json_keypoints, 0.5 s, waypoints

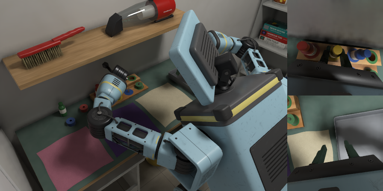R 542 -186 114, 31 3 -95, 9 -100 0, 57. L 750 167 61, 66 -6 -75, -9 -100 0, 31. Base. Camera -160 636 881, 59 -46 -67, -62 -78 -1
{"right": {"points": [504.8, -189.7, 227.6, 538.7, -147.6, 113.7, 545.7, -224.4, 113.5]}, "left": {"points": [671.7, 173.5, 151.7, 748.2, 141.2, 61.3, 752.6, 191.8, 61.3]}, "base": [0.0, 0.0, 0.000]}

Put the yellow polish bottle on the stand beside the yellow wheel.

{"right": {"points": [504.7, -189.5, 227.8, 538.6, -147.4, 113.9, 545.6, -224.3, 113.7]}, "left": {"points": [671.8, 173.5, 146.3, 747.3, 130.7, 56.0, 753.5, 202.2, 55.9]}, "base": [-0.1, 0.0, 0.000]}
